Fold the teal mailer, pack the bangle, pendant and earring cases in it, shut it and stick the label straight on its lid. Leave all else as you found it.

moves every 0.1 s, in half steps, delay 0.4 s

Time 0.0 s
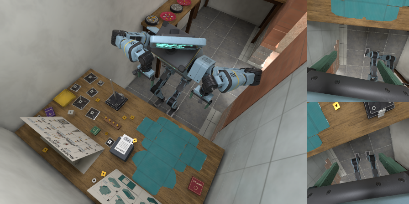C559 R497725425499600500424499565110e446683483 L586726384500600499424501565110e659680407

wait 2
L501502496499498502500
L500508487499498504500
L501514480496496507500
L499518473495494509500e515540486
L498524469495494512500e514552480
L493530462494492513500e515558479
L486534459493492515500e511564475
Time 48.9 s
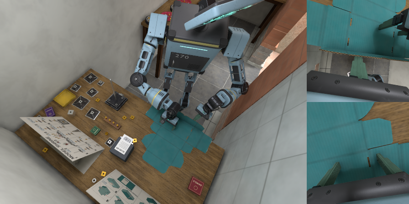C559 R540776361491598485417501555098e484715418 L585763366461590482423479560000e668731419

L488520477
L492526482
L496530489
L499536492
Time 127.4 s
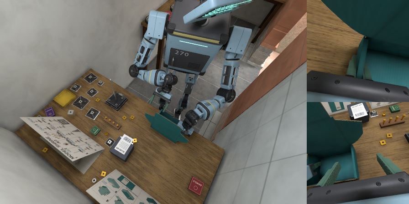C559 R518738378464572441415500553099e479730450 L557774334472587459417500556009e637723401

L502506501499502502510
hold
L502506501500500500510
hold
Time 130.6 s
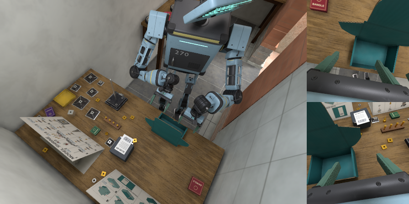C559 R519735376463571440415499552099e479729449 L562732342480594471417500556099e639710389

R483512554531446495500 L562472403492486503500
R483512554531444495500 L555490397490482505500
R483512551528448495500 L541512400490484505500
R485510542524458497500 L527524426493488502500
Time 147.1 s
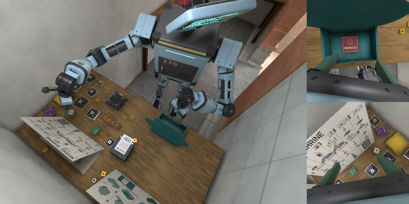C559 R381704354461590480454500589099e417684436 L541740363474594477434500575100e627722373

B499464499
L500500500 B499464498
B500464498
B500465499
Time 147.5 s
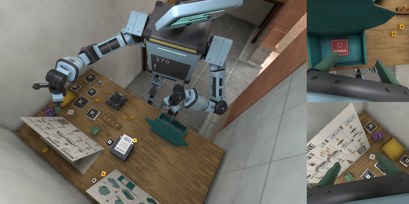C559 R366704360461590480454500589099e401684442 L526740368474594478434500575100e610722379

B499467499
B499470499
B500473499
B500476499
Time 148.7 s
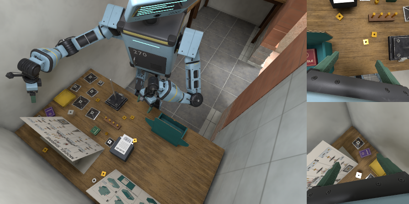C559 R331704374461590481455500589099e369684455 L492740380474594478435500576100e577722389

hold
hold
hold
R486504485
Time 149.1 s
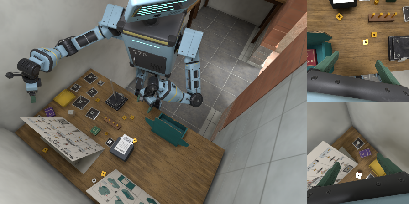C559 R331704374461590481455500589099e369684454 L492740380474594478435500576100e577722389

R469514471501498498507
R455540469502492494500
R449566483505488491508
R466592515504490493500
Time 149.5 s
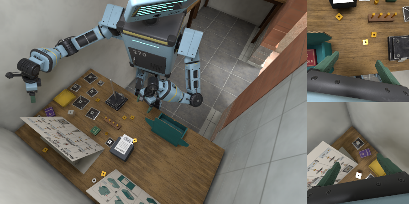C559 R330704373461590481455500589099e369684453 L492740380474594478435500576100e577722389

R488606542501492496500
R498618548503492497500
R501620538503494497500
R500624524501496496500
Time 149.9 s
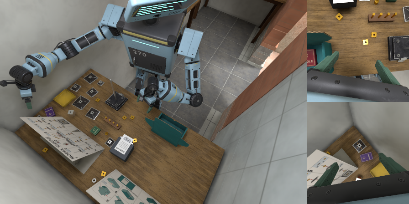C559 R321718369467593481449500586110e372684448 L492740380474594478435500576100e577722389

R495618515
R496590507501498498500
R496560505
R499528502
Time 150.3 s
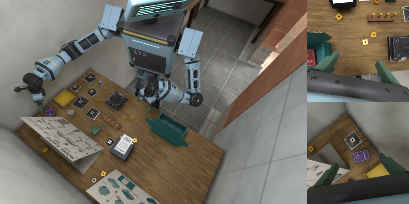C559 R321745378471594481445500584110e372696457 L492740380474594478435500576100e577722389

hold
R500500500
hold
R500504500
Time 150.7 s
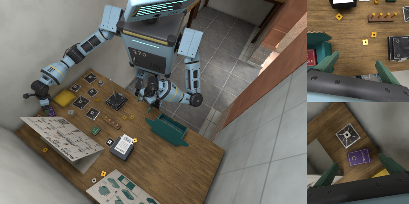C559 R320759379472594481445500583110e375700455 L492740380474594478435500576100e577722389

R500518500
R499538502
R499554504
R497560503
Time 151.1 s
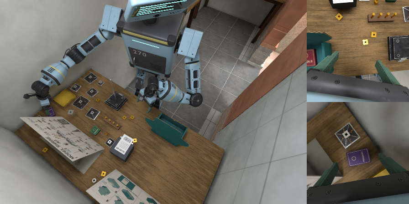C559 R320760379472594481445500583110e375700455 L492740380474594478435500576100e577722389

R499552502
R499538502499500502491
R500520500
hold
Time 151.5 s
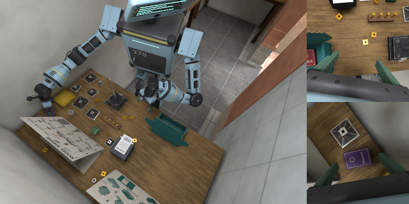C559 R320769380472594481445500583110e377702453 L492740380474594478435500576100e577722389

hold
R500498500500500500491
R499500502
R499500502500500500490
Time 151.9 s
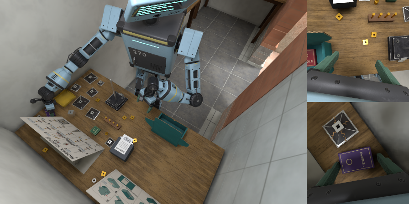C559 R319776380471594481445500583101e380703450 L492740380474594478435500576100e577722389

R500500500
R500500500500500500490
R500500500500500500490
hold
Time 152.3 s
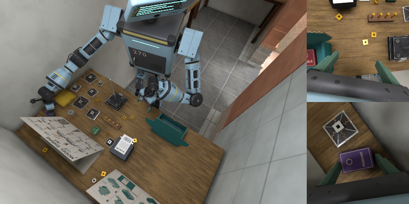C559 R319776380471594481445500583086e380703450 L492740380474594478435500576100e577722389

hold
R501496498
R501476498
R500454500e478488526
R499444502
R499448502
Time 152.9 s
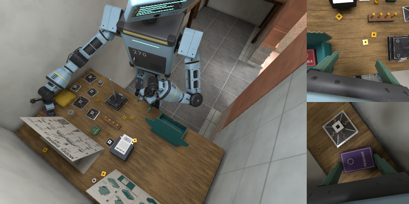C559 R319776380471594481445500583084e380703450 L492740380474594478435500576100e577722389

R500468500
hold
hold
hold
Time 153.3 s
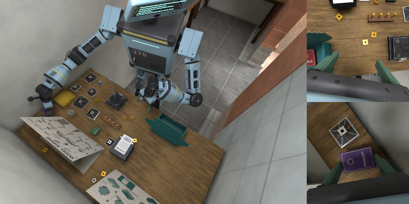C559 R319766380471594481444500583084e376701455 L492740380474594478435500576100e577722389

R504478495
R509452492
R513418488
R520394483
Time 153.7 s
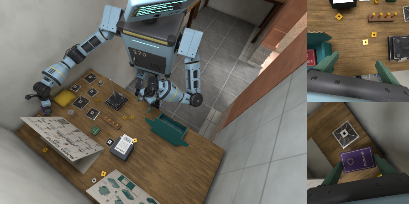C559 R319763380471594481445500583084e375701456 L492740380474594478435500576100e577722389

R528380477
R532380475
R537382466
R544388458500502500500
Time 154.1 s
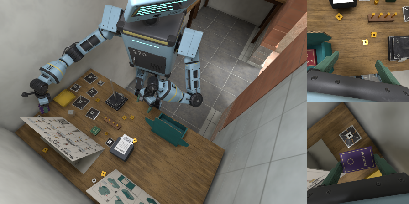C559 R322747377471594481444500583084e372696457 L492740380474594478435500576100e577722389

R555400445500504500500e511458444
R566416435500506500500
R581438433501506498500
R596452432500504500500
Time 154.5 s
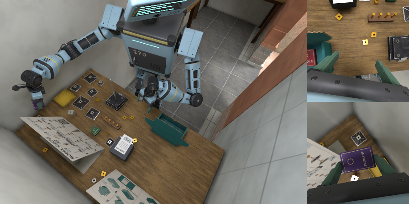C559 R329724371471594481444500583084e371691454 L492740380474594478435500576100e577722389

R604468437500504500500
R610476442500506500500
R614480445500506500500
R614482445498506499500
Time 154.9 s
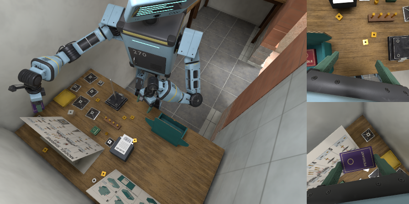C559 R348706356471594482448500585084e378682437 L492740380474594478435500576100e577722389

R615484449e557484449
R618488454500502500500
R619488457500504500500
R620490461
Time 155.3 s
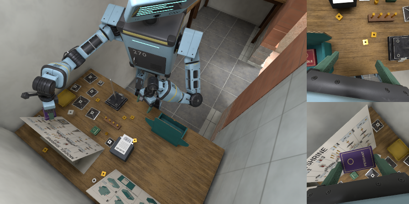C559 R373701343470594483452500588084e390680424 L492740380474594478435500576100e577722389

R619484463500502500500
R611486466
R589486473
R557490483
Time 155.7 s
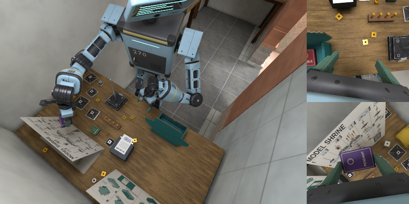C559 R397698335470594484454500589084e401678415 L492740380474594478435500576100e577722390

R526494491497502500500
R507500498
R500502500500500500500
hold
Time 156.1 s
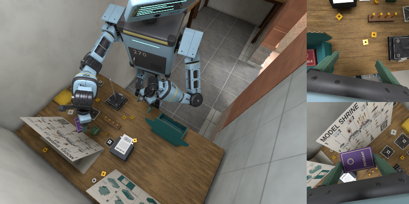C559 R420695328470594485455500589084e420672406 L492740380474594478435500576100e577722389

hold
R500498500
B497503505
B493508513
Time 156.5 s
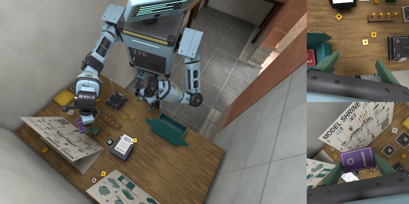C559 R421695327469594484455500589084e420672406 L492740380474594478435500576100e577722389

B487514523
B482519531
B477523539
B473527546
B470530550
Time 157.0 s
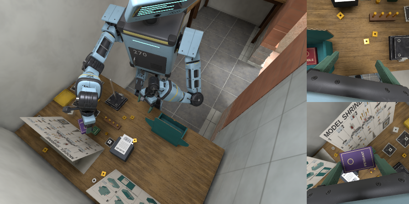C559 R426695326470594484453500588084e427672405 L497740381475594477433500574100e584722394

B468532554
B467533556
B467533556
B467532556
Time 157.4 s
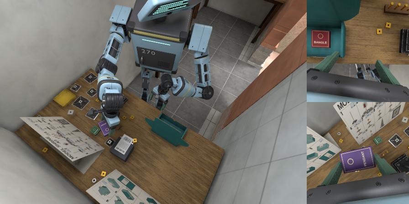C559 R460695325472594480442500582084e451672402 L522740388478594474424500565100e609722413

B468531555
B471528549
B475526544
B479522538
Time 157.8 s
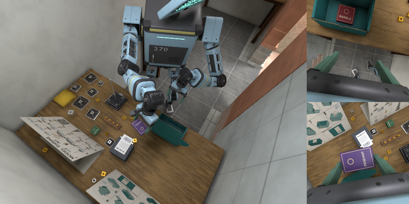C559 R505695329476594475429500570084e483672404 L555740402482594471414500551100e636722442

B483517530
B488513521
B493507512
hold
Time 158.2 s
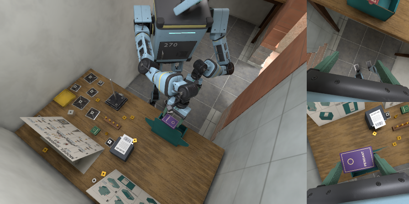C559 R542695339480594472419500559084e507672409 L581740419487594468407500538100e654722468

hold
hold
hold
hold
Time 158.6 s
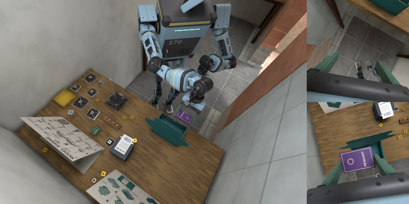C559 R555695344481594471416500554084e515672412 L590740426489594467405500532100e658722477

hold
hold
R495520503
R489544506
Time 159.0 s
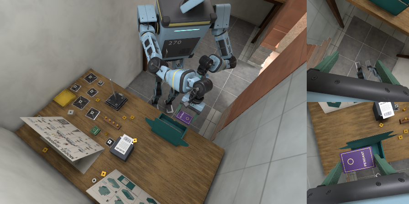C559 R554695344482594471416500554084e514672411 L589740425489594468405500532100e658722477

R482576511
R477600515
R473614516
R473616516
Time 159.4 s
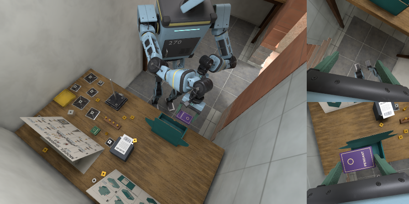C559 R554698344482594471416500554084e512676412 L589740425489594468405500532100e658722477

R474616518502498501500
R474616518e464560524
R473616516e467554527
R475614513e477548527
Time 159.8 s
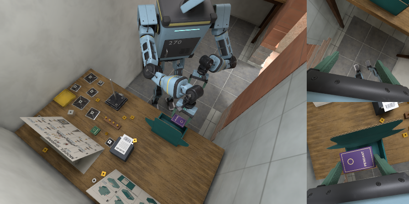C559 R549720347482594471416501555084e504694415 L589740425489594468405500532100e658722477

R483602504
R491592498
R497574495
R497564495
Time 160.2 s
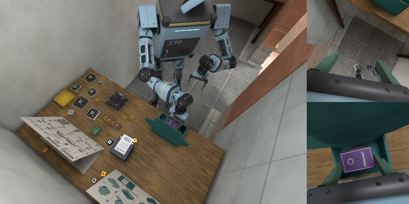C559 R543746351481594472416500554084e498706421 L589740425489594467405500532100e658722477

R498546499
R500530500
R500514500
R500504500500500500509
